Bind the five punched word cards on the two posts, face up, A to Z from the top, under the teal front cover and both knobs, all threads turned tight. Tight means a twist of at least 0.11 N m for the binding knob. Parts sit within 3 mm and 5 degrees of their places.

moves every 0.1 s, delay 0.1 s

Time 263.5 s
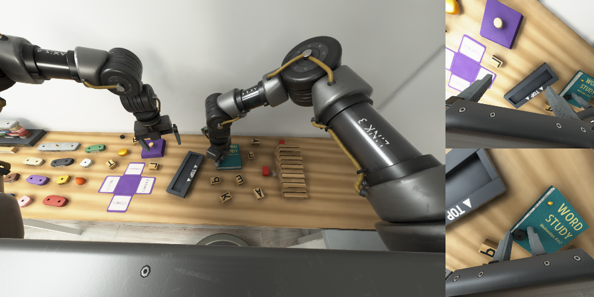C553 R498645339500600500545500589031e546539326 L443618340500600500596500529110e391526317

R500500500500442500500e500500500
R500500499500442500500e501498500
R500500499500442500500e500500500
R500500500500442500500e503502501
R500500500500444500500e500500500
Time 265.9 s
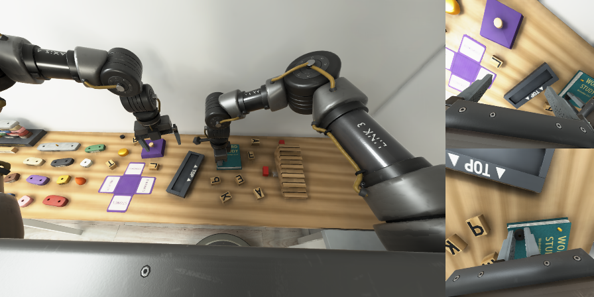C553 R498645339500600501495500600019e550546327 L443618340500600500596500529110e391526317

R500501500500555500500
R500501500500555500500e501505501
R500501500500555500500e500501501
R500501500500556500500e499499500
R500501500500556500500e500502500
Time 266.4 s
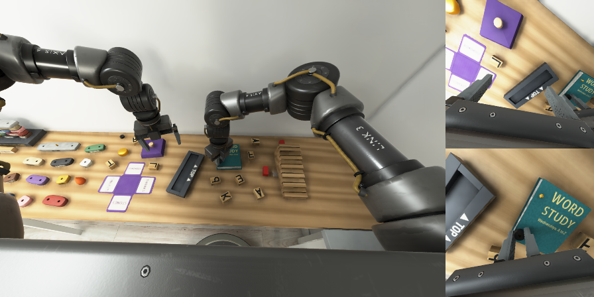C553 R498644339500600500581500559019e552550328 L443617340500600500596500529110e391526317

R500501500500555500500e499499500
R500501499500556500500e500502501
R500501499500556500500e500500501
R500501500500556500500e499498500
R500501500500556500500e500499500 Le500501500
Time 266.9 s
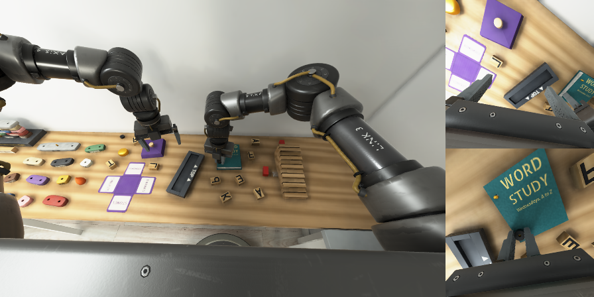C553 R498645339500600500593500464019e552551327 L443618340500600500596500529110e391526317

R500501500500556500500e500500501
R500501500500556500500e501502501
R500501500500556500500e501501501
R500500500500555500500e501501501
R500501500500556500500e500500501
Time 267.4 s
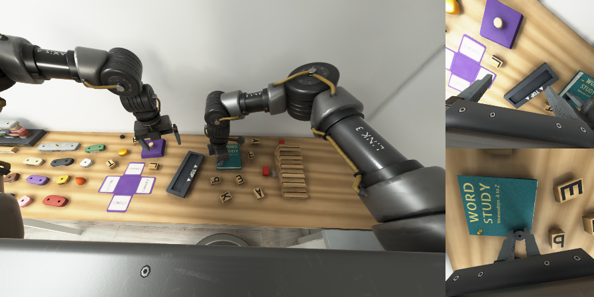C553 R498645339500600500520500402019e552551328 L443618340500600500596500529110e391526317

R500501500500556500500e501502501
R500501500500556500500e500500501
R500500500500555500500e501502501
R500501500500555500500
R500500500500551500513
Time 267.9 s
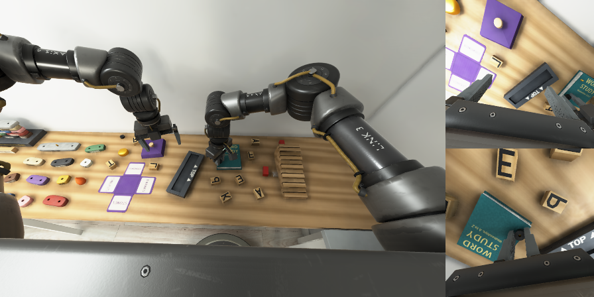C553 R498645339500600500428500431019e552551327 L443618340500600500596500529110e391526317

R500500500500533500500
R500500500500509500500
R500499500500478500500e497492501
R500499499500455500500
R500499499500444500500e495482500
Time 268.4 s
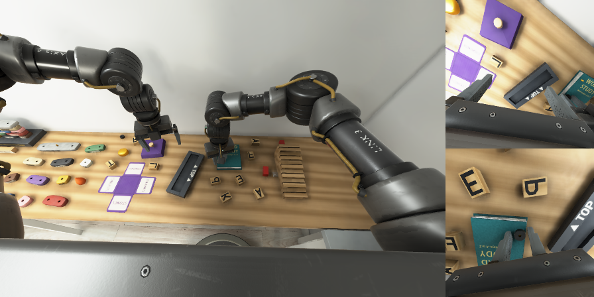C553 R498645339500600500408500461032e553554328 L443618340500600500596500529110e391526317

R500500500500442500500
R500499500500442500500
R500500500500442500500
R501500500500442500500e491484497
R501500500500442500500
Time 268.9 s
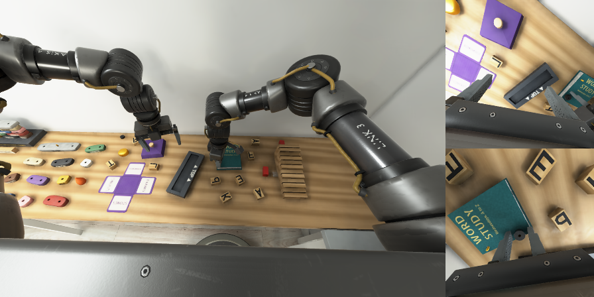C553 R498645339500600500485500401032e550547327 L443618340500600500596500529110e391526317

R500499500500442500500
R500499500500441500500
R500500499500442500500e495492498
R500500500500442500500e500499500
R500500500500443500500e502502501
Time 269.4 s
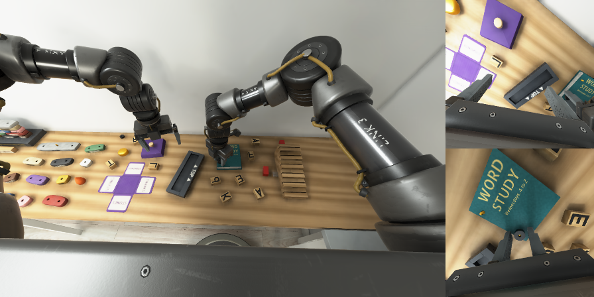C553 R498645339501600500579499438032e546539326 L443618340500600500596500529110e391526317

R501500500500442500500e500499500
R500500500500442500500e501499500
R500500500500442500500e501500500
R500499500500442500500e503502501
R500499500500442500500e503502501
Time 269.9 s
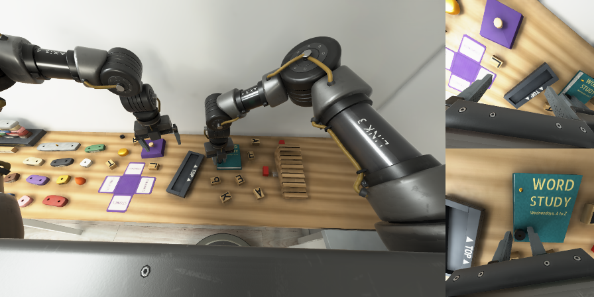C553 R498645339501600500593500536032e546539326 L443618340500600500596500529110e391526317

R500500500500442500500
R500501500500442500500e500499500
R500500500500442500500e501499500
R500500500500442500500e501500500
R500499500500441500500e501499500
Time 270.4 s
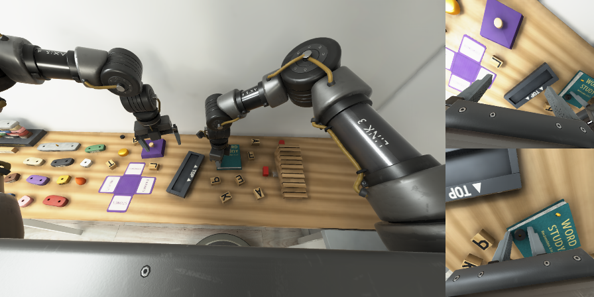C553 R498645339500600500516500599032e547540326 L443618340500600500596500529110e391526317

R500499500500441500500e500499500
R500500500500442500500e500500500
R500500500500445500500
R500500500499456500500
R501500499499471500478
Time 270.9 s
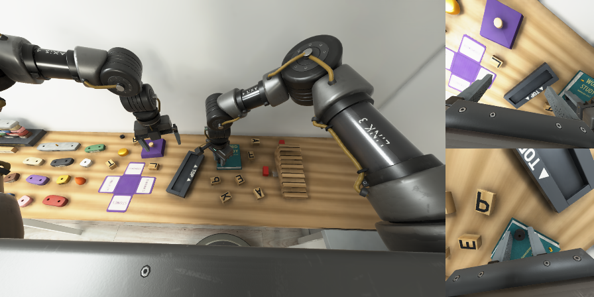C553 R498645339500600501423499564032e546538325 L443618340500600500596500529110e391526317

R500500499500485500500
hold
R500500500
hold
hold
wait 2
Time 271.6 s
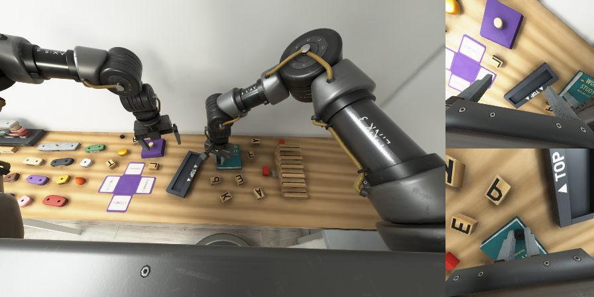C553 R498645339500600500409500540019e545536325 L443618340500600500596500529110e391526317

R500500500500522500500
R500501500500544500500
R500501500500555500500
R500501500500556500500
R500501500500557500500
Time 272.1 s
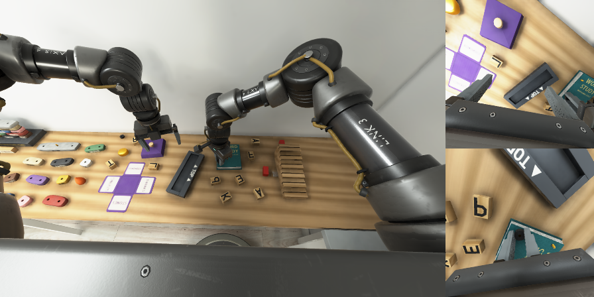C553 R498645339500600500447500585019e547540326 L443618340500600500596500529110e391526317

R500501500500557500500
R500501500500556501500
R500501500500555501500
R500501500500556500500
R500502500500556500500e502510501
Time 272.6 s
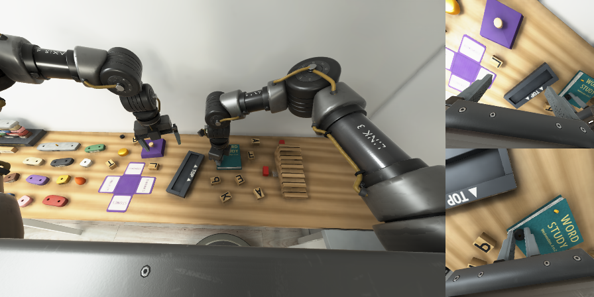C553 R498645339500600500544500590019e551548327 L443618340500600500596500529110e391526317

R500502500500556500500e501506501
R500502500500556500500e500503501
R500503500500557500500e501503500 Le500500500
R500503500500556500500e499501500
R500503500500556500500e500502500 Le500499500
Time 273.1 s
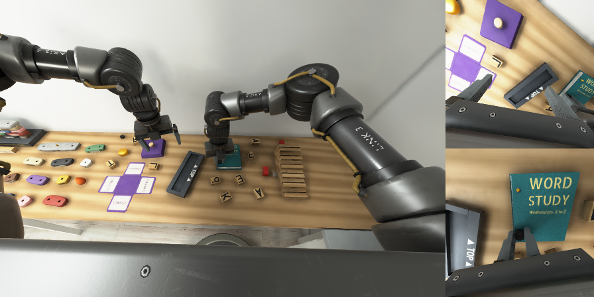C553 R498645339500600500599500511019e552551328 L443618340500600500596500529110e391526317

R500504500500556500500e499501500
R500504500500557500500e500504500
R500504500500556500500e499501500
R500504500500556500500e501504500 Le499500500
R500504500500556500500e500502500 Le500500500
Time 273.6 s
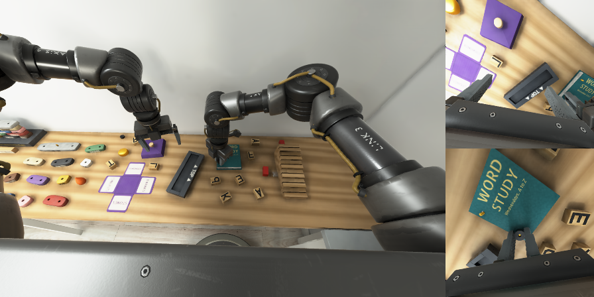C553 R498645339500600500563500422019e551551328 L443618340500600500596500529110e391526317

R500504500500556500500e501504500 Le501499500
R500504500500554500500e500501500 Le501499500
R500504500500543500500e500501501
R500504500500529500500e500504500
R500504500500515500500e501506500
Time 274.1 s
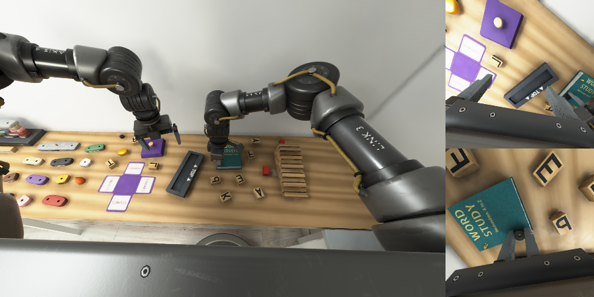C553 R498644339500600500480500402019e551550328 L443617340500600500596500529110e391525317

Re500503501
hold
hold
hold
R501504500500504500500
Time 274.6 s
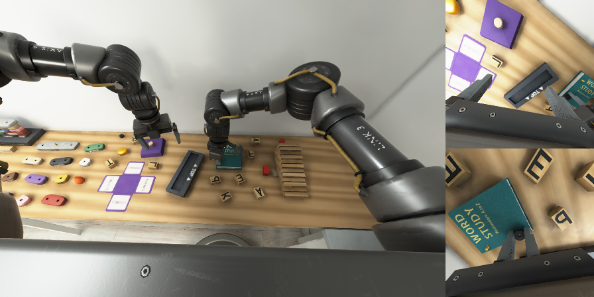C553 R498644339500600500472500404019e552550328 L443616340500600500596500529110e391525317

R501504500500508500500
R501504500500514500500e500498500 Le500500500
R501504500500518500500e499495501
R500504500500513500500
hold
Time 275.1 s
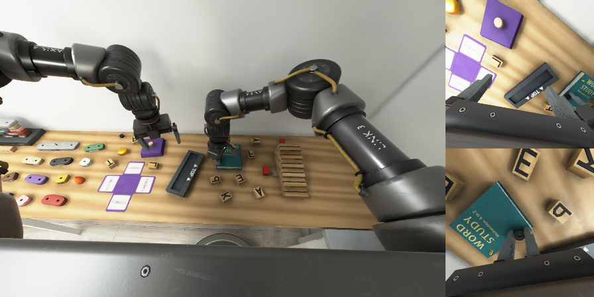C553 R498644339500600500453500412019e552549328 L443616340500600500596500529110e391525317

R500504500
hold
hold
R500502500
R500500500500500500514
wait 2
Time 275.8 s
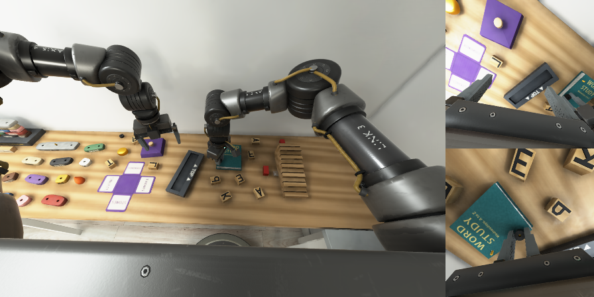C553 R498644339500600500451500413020e552549327 L443617340500600500596500529110e391525316

hold
R500497499 L497500501501500500491
R500485500 L484503507503500501500
R501471499e503477499 L469506514506501502479
R506463492e509465498 L456508519509501502500
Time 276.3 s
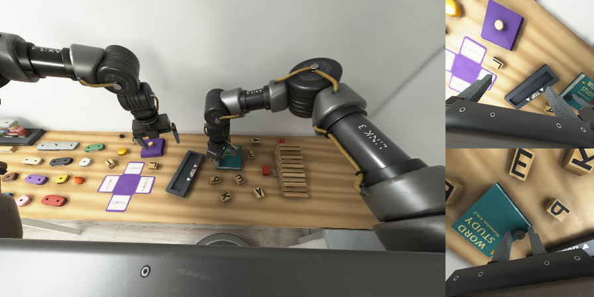C553 R497641339500600500451500413033e552548327 L440617341500600502596500529109e389525315

R512462483e516460497 L449508522511501503483
R520470473e523466497 L446508523512501503500
R527480465e528478498 L447508523512501503488
R530486461e529485498 L447509524512501504500
R529487462 L447508524511502504488
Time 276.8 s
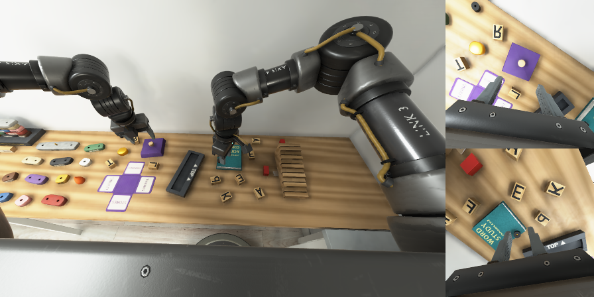C553 R505625329500600500451500413033e561531326 L415621353496598520596499527065e373530305

R526489466 L446508524512502503500
R520491473 L447508524512501503489
R512495484 L447508524512501503500
L448509525511501503492
L453516526510501503500
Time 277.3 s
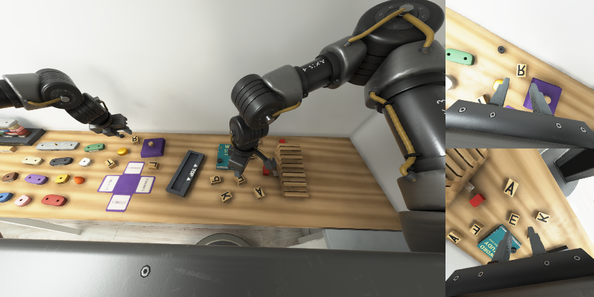C553 R517620313500600500451500413033e571526325 L387625365491591539597499524042e360538293

L461524527509501503500
L475529525
L489528521
L499518513
L502508506501500500500
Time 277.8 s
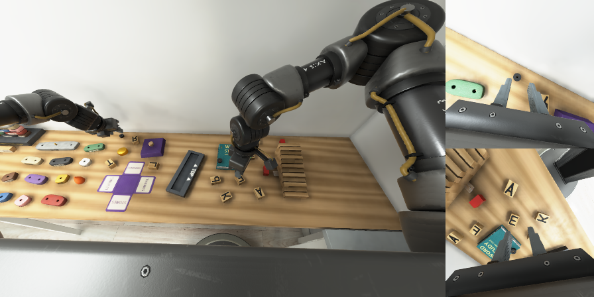C553 R517620313500600500451500413033e572526325 L370637377488586549597500523034e359548292

hold
hold
hold
hold
hold
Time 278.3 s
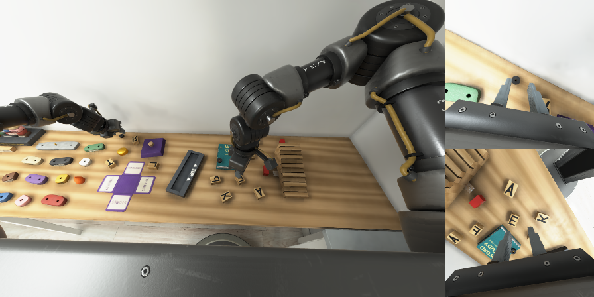C553 R517620313500600500451500413033e571526325 L370639379488586550597500523034e359549293

L500500500
hold
hold
hold
L497506500
L493513501
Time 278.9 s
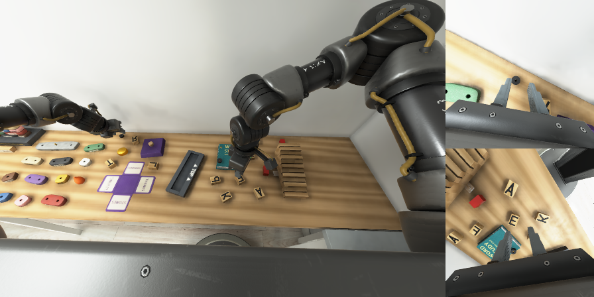C553 R517620313500600500451500413033e571526325 L370640379488586550597500523034e359549293

L493515503
L496513504
L498511506
L498510505
L500506504
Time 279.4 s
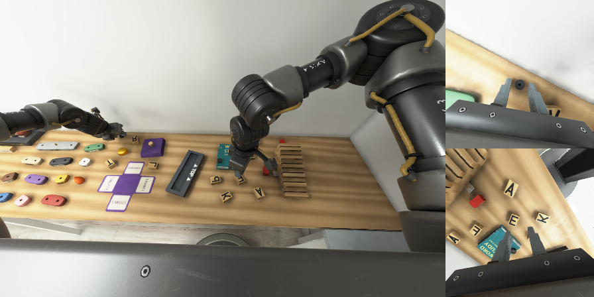C553 R517620313500600500451500413033e571526325 L367647381488586550597500523034e361553295

hold
L500500500
hold
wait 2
L500500500500500499476
hold
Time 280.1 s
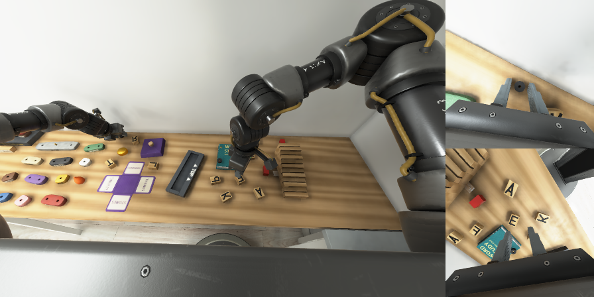C553 R517620313500600500451500413033e571526325 L367648381488586550597500523034e362554296

L500500500500500500500
hold
hold
hold
L501497498
L502486492
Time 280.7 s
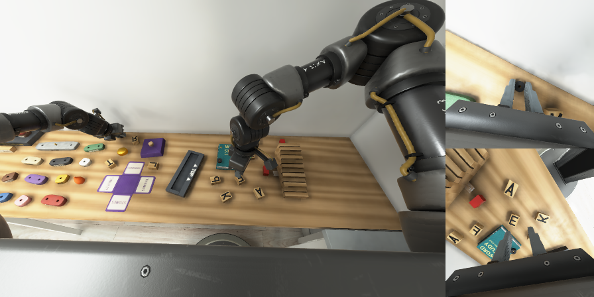C553 R517620313500600500451500413033e571526325 L367648381489586550597500523020e362554296

L504473484
L507462478
L512459475500501500500
L524465477500503500500
L538476481499506500500
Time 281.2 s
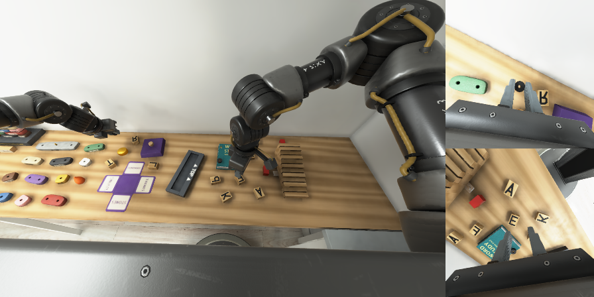C553 R517620313500600500451500413033e571526325 L371632372489585551598500522020e355547287

L549487487499508500500e505489507
L554495491499509500500e510492515
L556498493500509500500e514494521
L556500492500509500500e515495521
L554499492500509500500e518495524
